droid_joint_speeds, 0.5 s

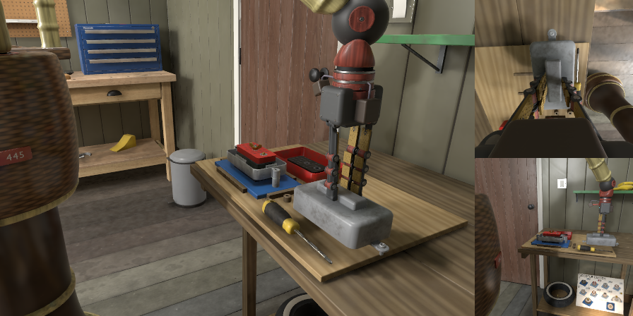R joints -28 61 21 48 0 50 49, 717 371 117, 0 0 -100, -36 -93 -1, 31. Torso joints 396. Base. Camera 956 -169 377, -63 69 -34, 74 67 0

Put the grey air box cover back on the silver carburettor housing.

[-0.10, -0.45, 0.09, 0.35, 0.01, 0.02, 0.10, 0.83, 0.000, 0.000, 0.000, 0.000]
